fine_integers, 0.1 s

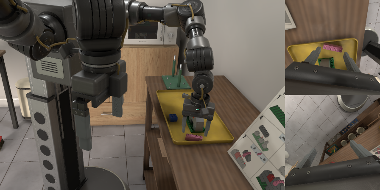R 429 -468 322, 0 0 -100, 0 100 0, 110. L 546 3 43, 0 0 -100, -99 -15 0, 74. Base. Camera 646 -823 603, -32 83 -46, 92 38 4
42854,-46824,32185,-11,-31415,-8,11000,54593,314,4272,23785,-20461,-13,7353,0,0,0

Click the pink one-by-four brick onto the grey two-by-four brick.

42865,-46822,32181,-11,-31416,-4,11000,54607,296,2655,23792,-20456,-11,7353,0,0,2
